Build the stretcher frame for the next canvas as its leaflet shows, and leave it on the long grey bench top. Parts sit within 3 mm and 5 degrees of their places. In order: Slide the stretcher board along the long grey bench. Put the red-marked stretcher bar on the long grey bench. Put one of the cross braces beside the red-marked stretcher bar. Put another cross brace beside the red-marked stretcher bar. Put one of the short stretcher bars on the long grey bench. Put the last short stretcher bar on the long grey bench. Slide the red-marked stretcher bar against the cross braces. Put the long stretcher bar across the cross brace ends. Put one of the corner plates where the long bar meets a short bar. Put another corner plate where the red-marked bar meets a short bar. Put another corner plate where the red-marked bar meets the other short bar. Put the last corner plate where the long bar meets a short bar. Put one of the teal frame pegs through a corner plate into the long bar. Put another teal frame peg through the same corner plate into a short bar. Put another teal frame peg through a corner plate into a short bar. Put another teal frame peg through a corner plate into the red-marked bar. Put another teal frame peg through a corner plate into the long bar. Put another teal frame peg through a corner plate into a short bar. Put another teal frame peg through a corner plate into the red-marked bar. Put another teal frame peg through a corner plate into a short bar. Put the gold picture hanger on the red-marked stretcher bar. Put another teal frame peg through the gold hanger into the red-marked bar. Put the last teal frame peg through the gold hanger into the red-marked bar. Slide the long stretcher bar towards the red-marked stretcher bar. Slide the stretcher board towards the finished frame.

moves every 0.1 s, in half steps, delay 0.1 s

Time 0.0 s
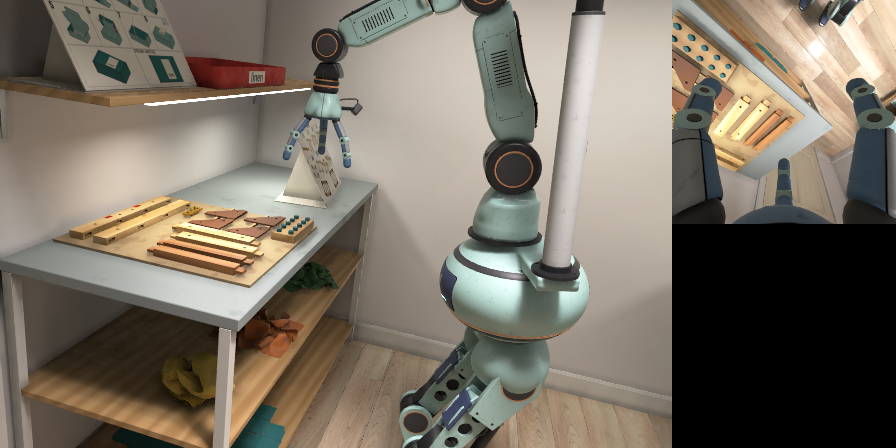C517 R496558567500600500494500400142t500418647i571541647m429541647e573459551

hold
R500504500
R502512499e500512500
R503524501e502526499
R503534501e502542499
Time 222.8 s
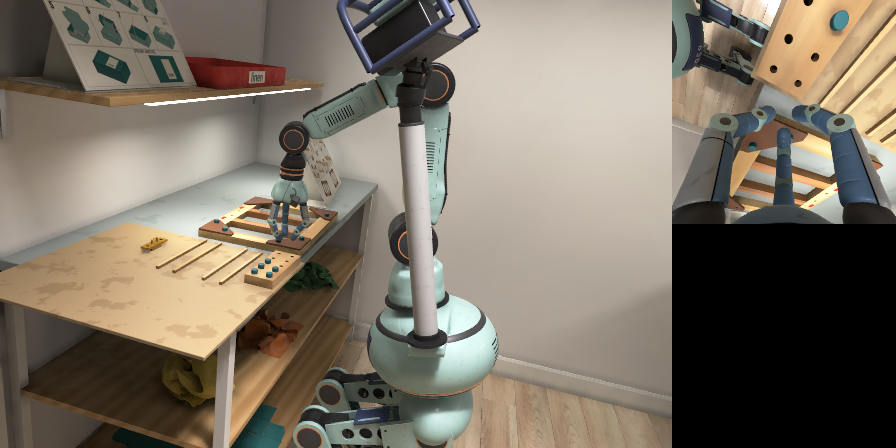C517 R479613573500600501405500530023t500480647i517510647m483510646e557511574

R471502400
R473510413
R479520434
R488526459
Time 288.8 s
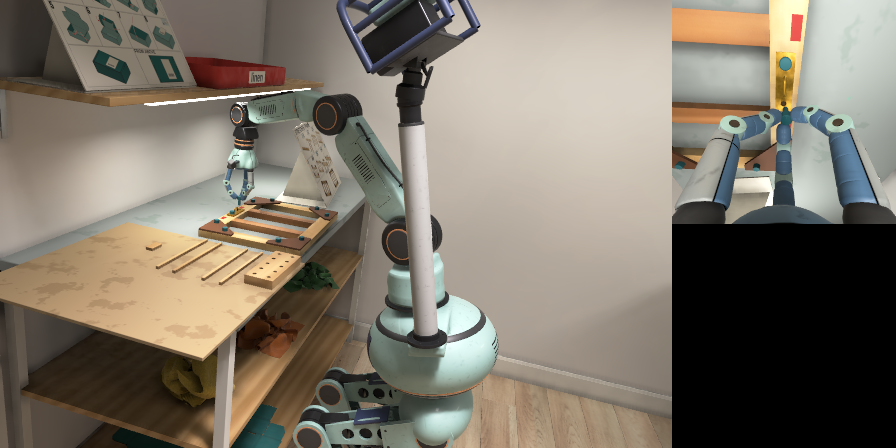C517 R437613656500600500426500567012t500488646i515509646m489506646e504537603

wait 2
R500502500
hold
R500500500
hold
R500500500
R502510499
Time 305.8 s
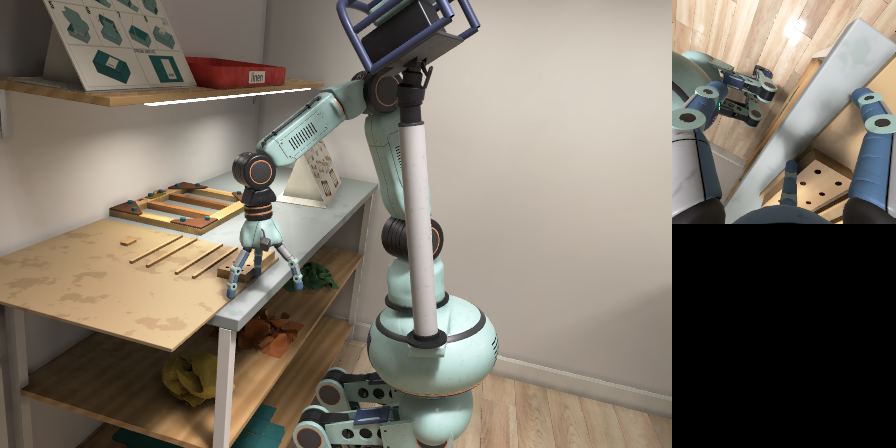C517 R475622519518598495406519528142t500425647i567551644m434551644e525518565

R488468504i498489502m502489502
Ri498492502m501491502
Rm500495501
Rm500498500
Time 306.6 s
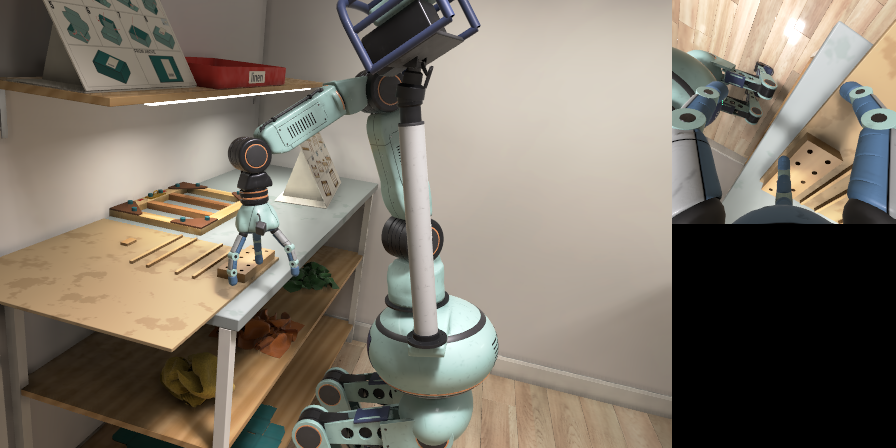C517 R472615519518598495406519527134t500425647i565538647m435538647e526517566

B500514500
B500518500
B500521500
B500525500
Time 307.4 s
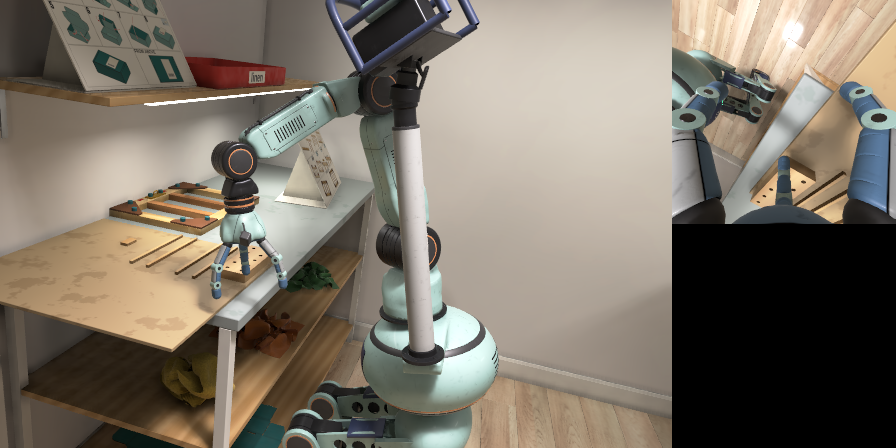C517 R467615501518598495406519527134t500425647i565538647m435538647e521517549

B500536500
B500538500
B500538500
B500538500
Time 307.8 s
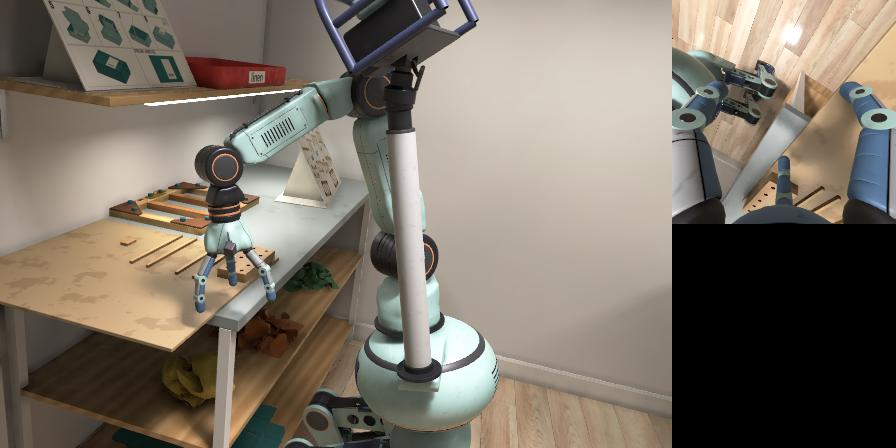C517 R463615485518598495406519527134t500425647i565538647m435538647e517517534

B500537500
B500537500
B500536500
B500534500
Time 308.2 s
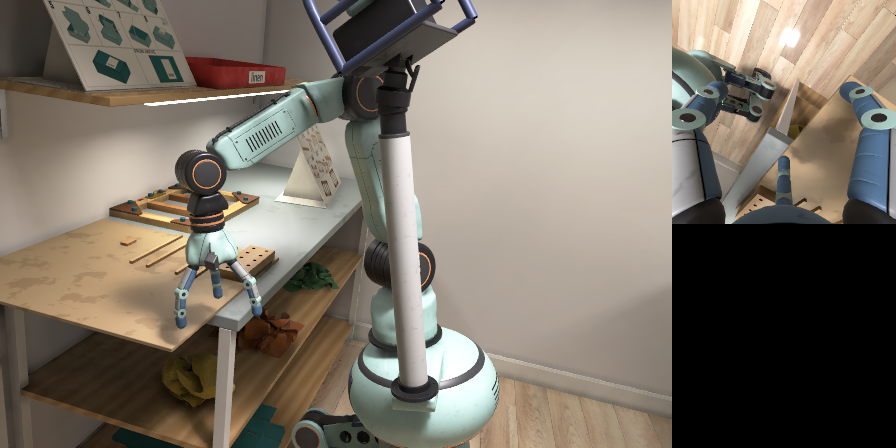C517 R459615469518598495406519527134t500425647i565538647m435538647e513517518

B500532501
B500531501
B500528500
B500524500
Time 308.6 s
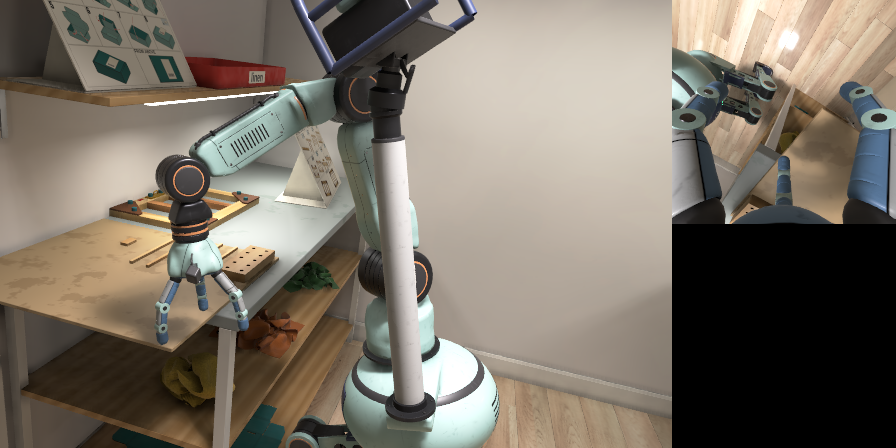C517 R455615455518598495406519527134t500425647i565538647m435538647e509517504

B500521500
B500518500
B500515500
B500511500
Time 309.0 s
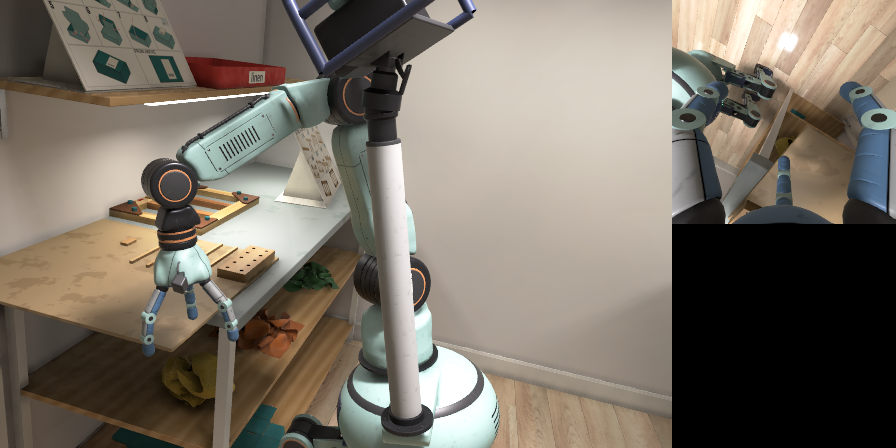C517 R453615447518598495406519527134t500425647i565538647m435538647e506517495

B500506500
hold
hold
hold
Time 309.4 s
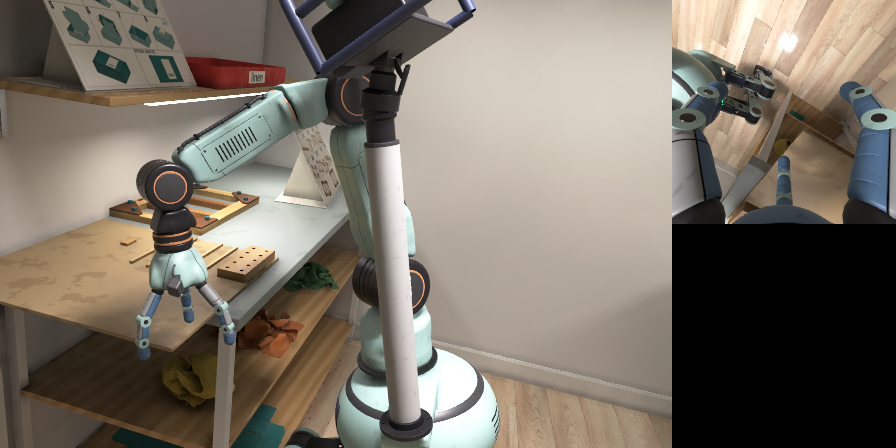C517 R452615445518598495406519527134t500425647i565538647m435538647e506517492

hold
R498500501
R488496502500506500500
R473492505503514501500
R454494510504524503500
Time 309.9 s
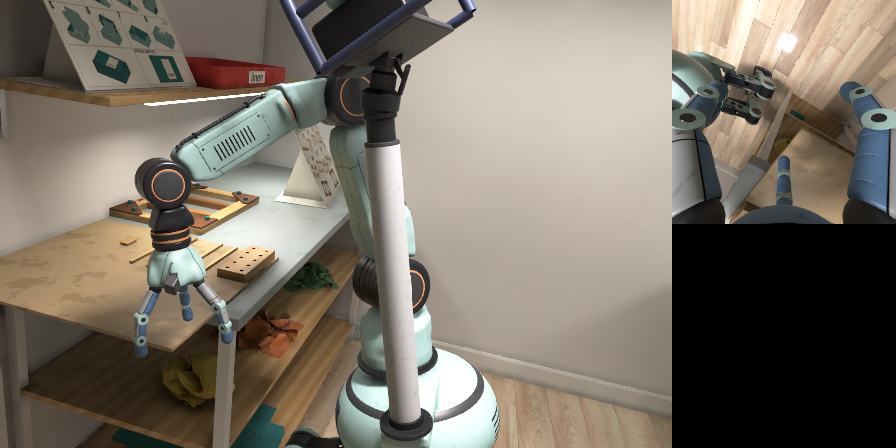C517 R450614445518598494407519530134t500425647i565538647m435538647e505517492

R437496512504534503500
R421498516505542504500
R410500517505548504500
R406500519505550504500
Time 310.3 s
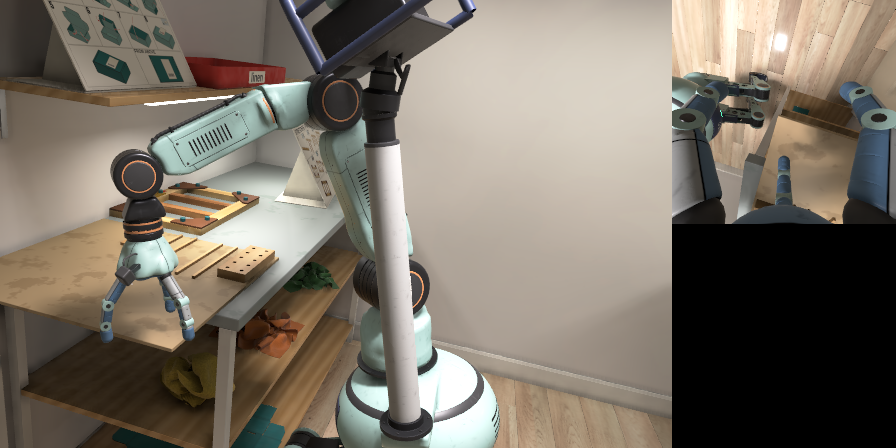C517 R438614448515599493416516551134t500425647i565538647m435538647e499520490

R405500520505552504500
R406502519503552505500
R405502520502552504500
R405500520502550504500
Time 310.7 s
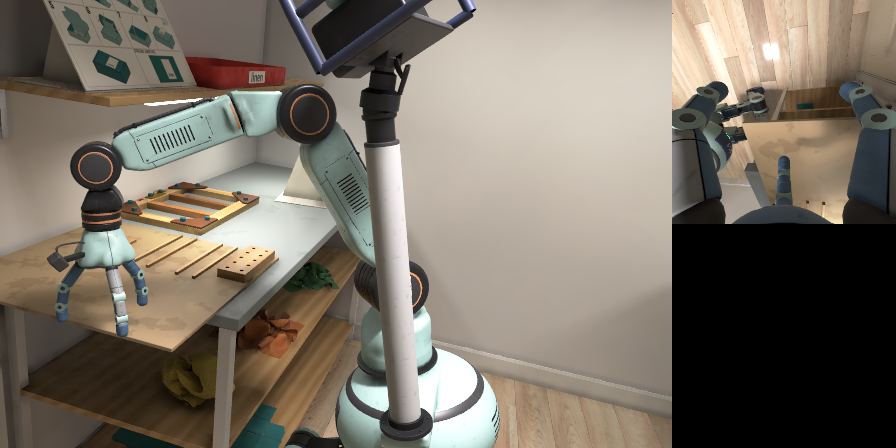C517 R414614453509599491445513583134t500425647i565538647m435538647e488526487

R404502518502550504500
R405502517500552504500
R405502517500552504500
R406502519499550503500
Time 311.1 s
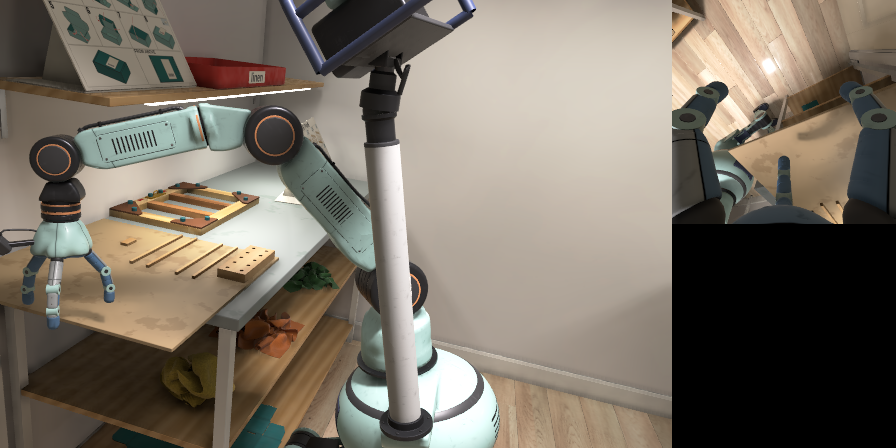C517 R393614457504599489481511598134t500425647i565538647m435538647e475537486

R410504517497548504500
R417514514497546504500
R429526510498538501500
R446540505498528501500
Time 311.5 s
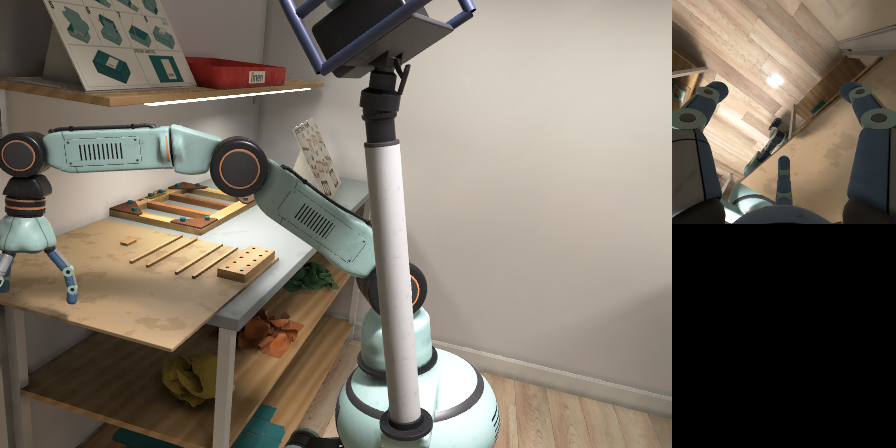C517 R374616461498599487516513598134t500425647i565538647m435538647e462552484

R466548500499516503500
R485540497499508503500
R494528497
R499518498
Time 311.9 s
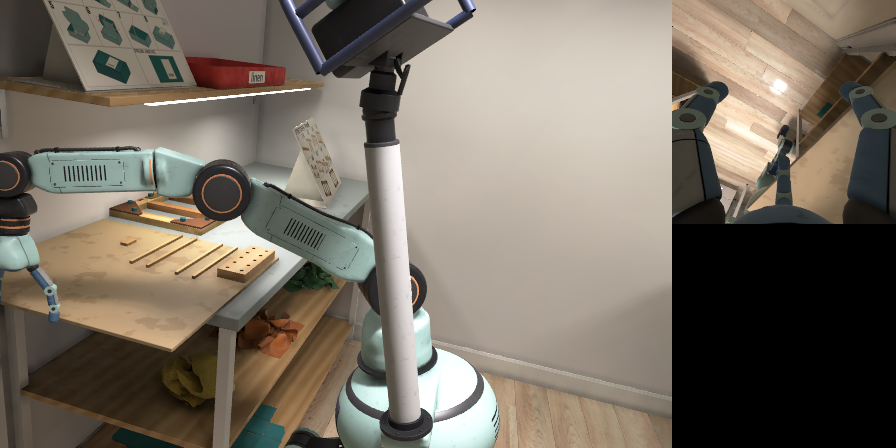C517 R368625461496599487527514595134t500425647i565538647m435538647e456564483

R499510498
R499502498
hold
R500500500
hold
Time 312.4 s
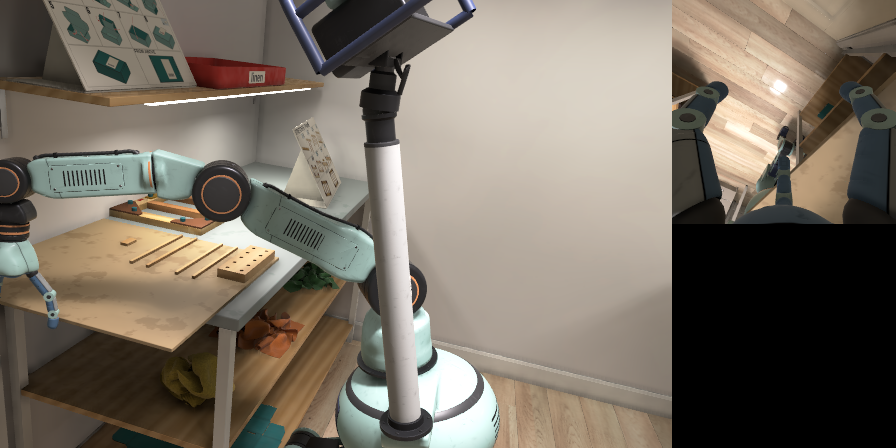C517 R368627460496599487527514595134t500425647i565538647m435538647e456564483

R501500502
R504500512
R507500521
R508500528
R508500529
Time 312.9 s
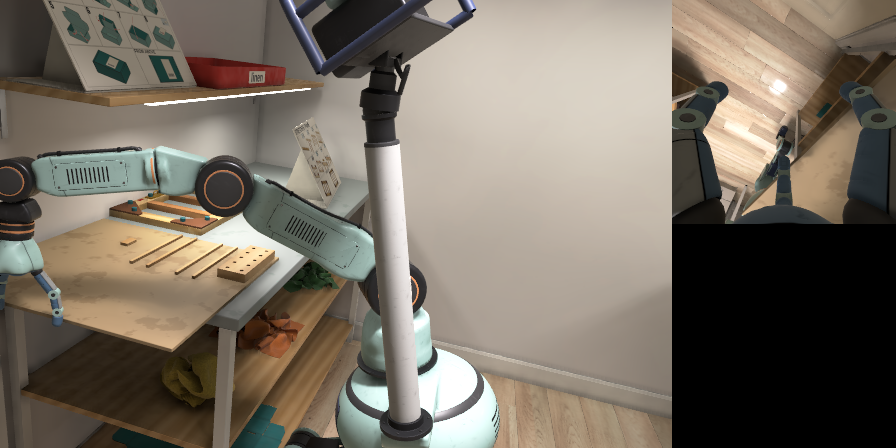C517 R369627463496599487527514595134t500425647i565538647m435538647e456562485

R509500531
R509500536
R509500540i500505499m498507499
R510502542i499510499m497509499
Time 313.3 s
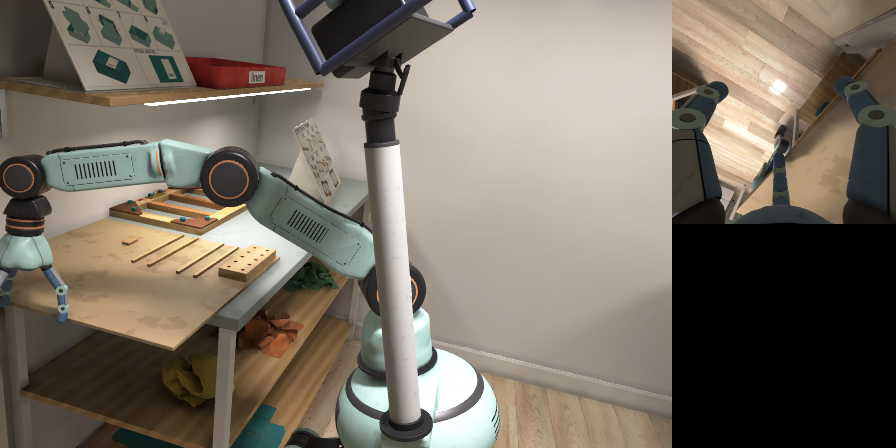C517 R370626468496599486527515595128t500425647i566529648m436528648e458558488

R511502544i500512498m496512498
R511502544i500513498m496514498
R513502547i500515498m496516497
R515502551i500515498m495517497
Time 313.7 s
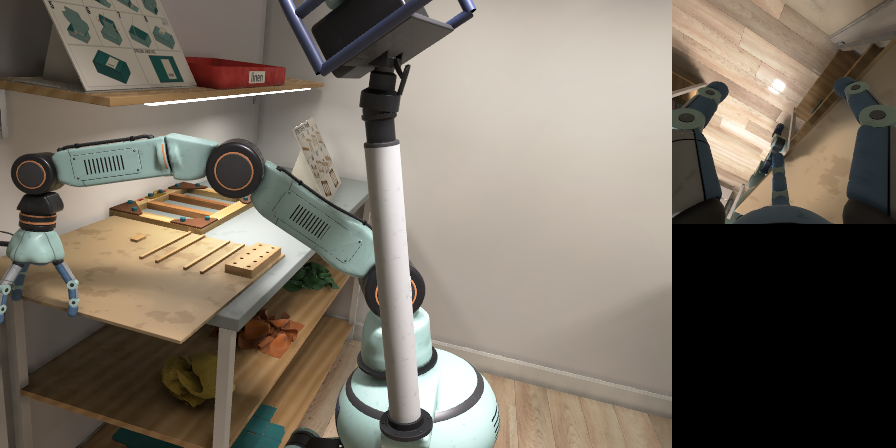C517 R372626475496599486527515595128t500425647i565530647m436527648e460555491

R515502555i501516497m495519496
R515502560i501517497m495520496
R515502560i503516497m495521495
R516502557i503516496m496519495
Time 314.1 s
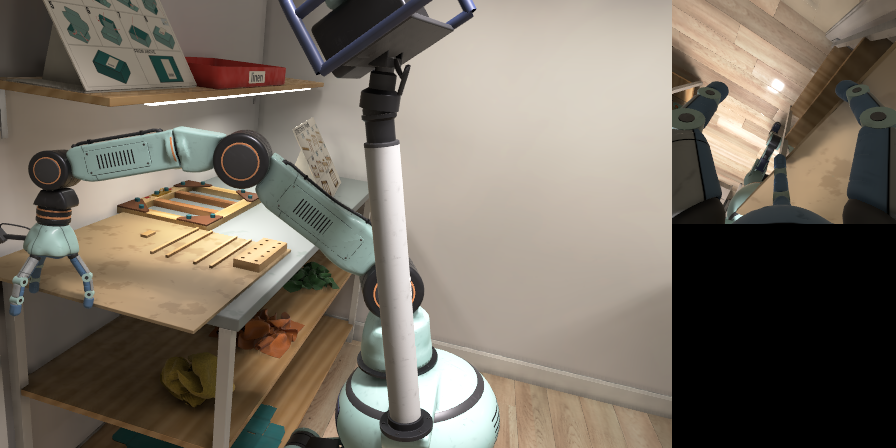C517 R375626485496599486527515595131t500425647i564534647m434532647e463551495

R513502552m496520495
R511502544i503515496m496520494
R508500532i503513496m497519494
R505500522m497519494
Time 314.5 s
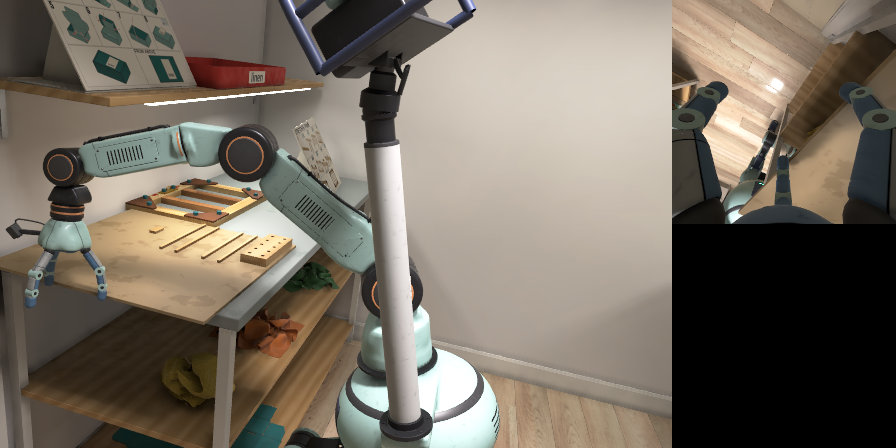C517 R377626492496599486527515595134t500425647i564538646m435536647e465548499

R504500516
hold
Ri502508498m497514496
Rm497512497
